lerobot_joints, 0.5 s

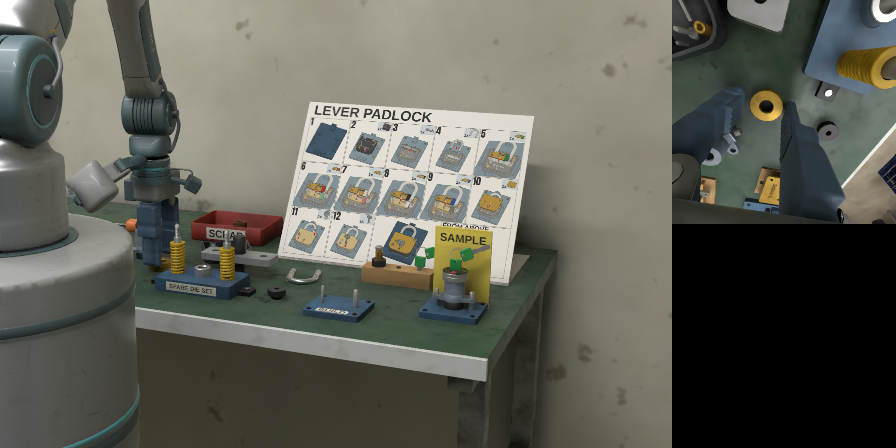R joints -23 51 105 0 25 -78, 521 212 26, 0 0 -100, -98 -20 0, 48. Torso joints 248. Base. Camera -743 -943 518, 82 51 -25, 53 -85 1
{"j1.pos": -23.3, "j2.pos": 50.8, "j3.pos": 104.5, "j4.pos": 0.1, "j5.pos": 24.6, "j6.pos": -78.2, "grip.pos": 54, "t1.pos": 248.2, "forward.pos": 0.0, "left.pos": 0.0, "turn_left.pos": 0.0}

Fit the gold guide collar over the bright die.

{"j1.pos": -23.3, "j2.pos": 52.6, "j3.pos": 103.5, "j4.pos": 0.0, "j5.pos": 23.9, "j6.pos": -78.1, "grip.pos": 37, "t1.pos": 248.2, "forward.pos": 0.0, "left.pos": 0.0, "turn_left.pos": 0.0}
